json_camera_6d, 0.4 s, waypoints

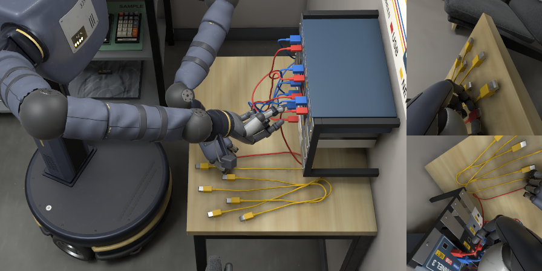R 171 -42 1395, 89 -43 15, 8 48 87, 27, tips 15 18 124, 15 76 125, 6 44 75, -10 41 66, -21 39 60. L 59 62 1626, 48 34 81, -33 -79 53, 6, tips 18 -32 107, 18 -62 108, 7 -43 74, -10 -40 66, -21 -39 60. Camera 1394, -3 -55 -84
{"right": {"position": [0.171, -0.042, 1.395], "rotation": [0.450, 0.764, -0.463, 0.084, 0.480, 0.873], "gripper": 0.027, "thumb": [0.015, 0.018, 0.124], "index": [0.015, 0.076, 0.125], "middle": [0.006, 0.044, 0.075], "ring": [-0.010, 0.041, 0.066], "little": [-0.021, 0.039, 0.060]}, "left": {"position": [0.059, 0.062, 1.626], "rotation": [-0.811, 0.518, 0.270, -0.327, -0.785, 0.526], "gripper": 0.006, "thumb": [0.018, -0.032, 0.107], "index": [0.018, -0.062, 0.108], "middle": [0.007, -0.043, 0.074], "ring": [-0.010, -0.040, 0.066], "little": [-0.021, -0.039, 0.060]}}

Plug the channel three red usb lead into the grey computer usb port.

{"right": {"position": [0.172, -0.042, 1.395], "rotation": [0.450, 0.764, -0.463, 0.083, 0.480, 0.873], "gripper": 0.028, "thumb": [0.015, 0.018, 0.124], "index": [0.015, 0.077, 0.125], "middle": [0.006, 0.044, 0.075], "ring": [-0.010, 0.041, 0.066], "little": [-0.021, 0.039, 0.060]}, "left": {"position": [0.060, 0.061, 1.626], "rotation": [-0.804, 0.524, 0.282, -0.327, -0.784, 0.527], "gripper": 0.000, "thumb": [0.019, -0.039, 0.103], "index": [0.020, -0.051, 0.104], "middle": [0.007, -0.043, 0.072], "ring": [-0.010, -0.040, 0.063], "little": [-0.021, -0.039, 0.058]}}
